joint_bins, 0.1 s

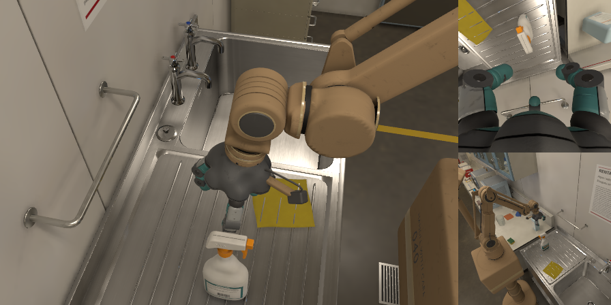R joints -4 23 137 1 80 -37, 536 38 1343, 17 3 -99, 75 65 15, 73, tips 0 -47 120, 40 23 119, -40 23 119. Torso joints 470. Camera 454 429 1959, 13 -61 -78, -98 -21 0

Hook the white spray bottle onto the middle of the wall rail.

128 138 130 129 138 107 140 128 128 128 128 128 128 128 128 128 128
